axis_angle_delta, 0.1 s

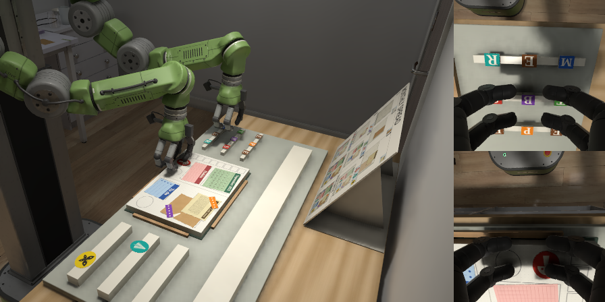R 442 66 32, 1 -8 -100, -1 100 -8, 36, tips 19 -26 130, 18 26 131, -18 25 130, -18 -26 131. L 506 285 69, -1 0 -100, -1 100 0, 28, tips 19 21 131, 18 -22 131, -18 -22 130, -18 22 131. Base. Camera 946 -702 657, -35 77 -53, 90 43 5

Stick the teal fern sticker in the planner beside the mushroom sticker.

right position: 0.0 -0.1 -0.2; rotation: -0.61 0.79 -0.11 0.3; thumb: 0.0 0.0 0.0; index: 0.0 0.0 0.0; middle: 0.0 0.2 0.1; ring: 0.0 0.0 0.0
left position: 0.0 -0.1 -0.1; thumb: 0.0 0.0 0.0; index: 0.0 0.0 0.0; middle: 0.0 -0.1 0.0; ring: 0.0 0.0 0.0
base: 0.0 0.0 0.0
